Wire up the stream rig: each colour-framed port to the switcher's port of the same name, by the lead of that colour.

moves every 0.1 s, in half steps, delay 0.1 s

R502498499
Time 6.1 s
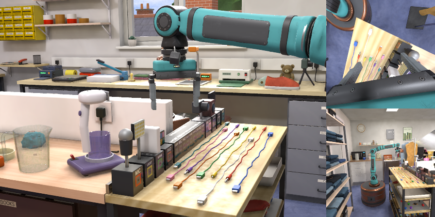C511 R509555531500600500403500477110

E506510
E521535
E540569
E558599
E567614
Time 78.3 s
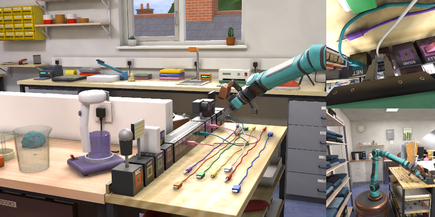C511 R567607723435570528460500408018

hold
R503496497500500500510
R503496497499500498508
hold
hold
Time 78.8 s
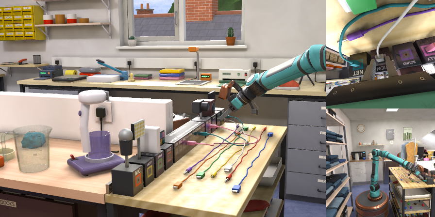C511 R567607723435570528460500408026

hold
R499498498
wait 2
R510476493
R519456483501498502500
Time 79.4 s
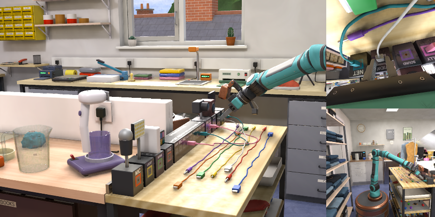C511 R567606723435571528460500408026

R523440453501488502500
R516440417500476500521
R504458381500464500500
R491476355500456500500
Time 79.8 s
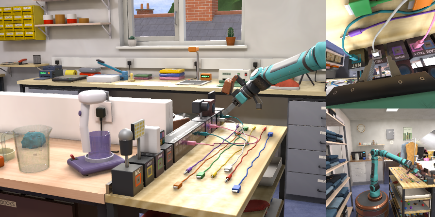C511 R570599716433571524466500406046

R483490341500452500500
R481496335500448500500
R478498333500448500500
R479500333500446500500
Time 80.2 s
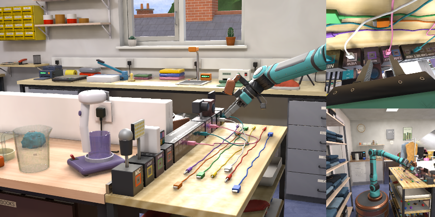C511 R568597693430571507490500401047

R479500331498446500500
R478502332498446500500
R480502332498446500500
R479502333498448500500
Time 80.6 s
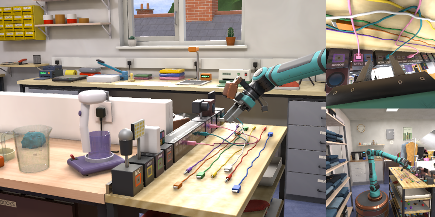C511 R565597668430571488517500402047

R480500334500448500500
R481500334500448500500
R481500334500446500500
R482502335498446499500
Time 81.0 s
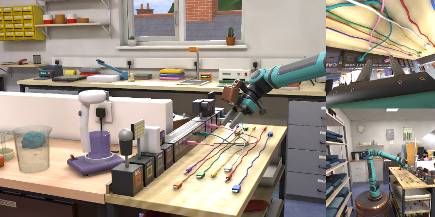C511 R561598643436571470543501410047

R482502335498446499500
R481500336498448499500
R482500335497448500500
R482500336497448500500
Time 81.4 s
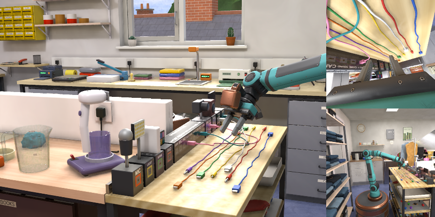C511 R558598619447571454566500425047

R482504338499448501500
R482510341499450501500
R485522355498458501500
R488532373498466501500
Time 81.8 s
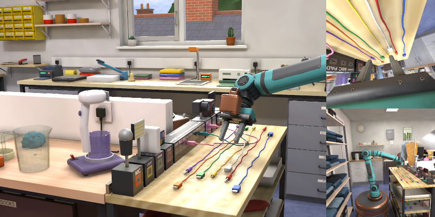C511 R555599595461571442583501444047

R490538402499474498500
R493536428500482500500
R495524455
hold
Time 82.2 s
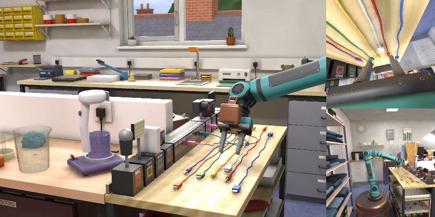C511 R554605580469571437590500456047

hold
hold
hold
R500512496500500500480
R500526491500498500500
